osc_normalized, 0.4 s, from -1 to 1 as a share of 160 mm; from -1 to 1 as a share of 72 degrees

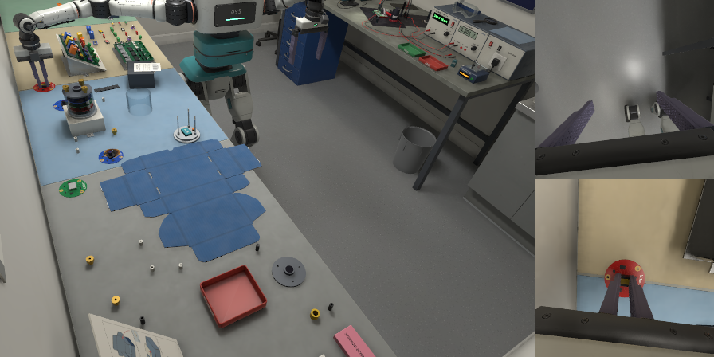R -28 -813 16, 0 0 -100, 2 100 0, 17. L 490 155 235, 0 0 -100, 0 -100 0, 128. Base. Camera 1681 -834 948, -59 44 -68, 51 85 11

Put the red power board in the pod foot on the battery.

[0.037, 0.028, 0.225, 0.000, 0.000, 0.007, 1.00, 0.000, 0.000, 0.000, 0.000, 0.000, 0.000, -1.00, 0.000, 0.000, 0.000]
